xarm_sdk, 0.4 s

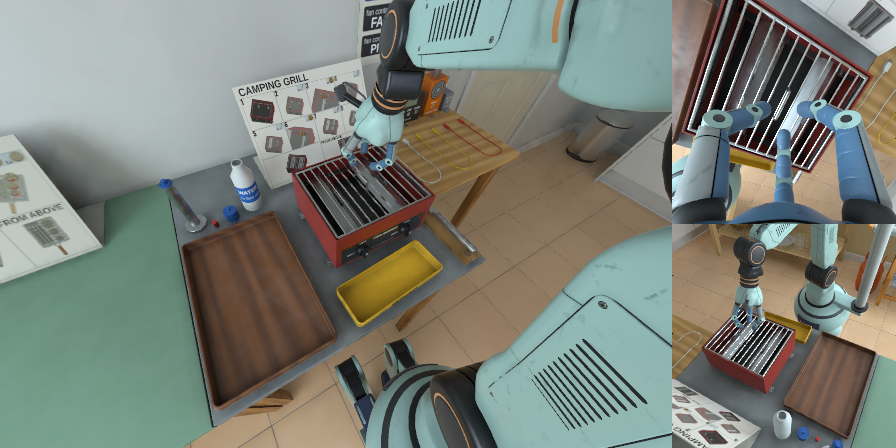R 439 -30 231, 28 6 -96, 10 -99 -3, 35, tips 0 -26 147, 22 13 147, -22 13 147. Base. Head -21 54. Camera 47 187 580, 56 -21 -80, -35 -94 0
arm.set_servo_cartesian([438.6, -30.2, 230.8, -178.4, -16.7, 5.4])
arm.set_gripper_position(211)
arm.move_thumb(0.0, -25.7, 146.9)
arm.move_index(22.2, 12.8, 146.8)
arm.move_middle(-22.3, 12.6, 146.8)
base.move(0.0, 0.0, 0.0)
head.move(-20.7, 53.5)

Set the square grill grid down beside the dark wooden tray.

arm.set_servo_cartesian([437.6, -32.2, 231.1, -178.4, -16.8, 5.4])
arm.set_gripper_position(215)
arm.move_index(22.3, 13.4, 146.6)
arm.move_middle(-22.3, 12.4, 146.6)
base.move(6.7, 9.2, -1.6)
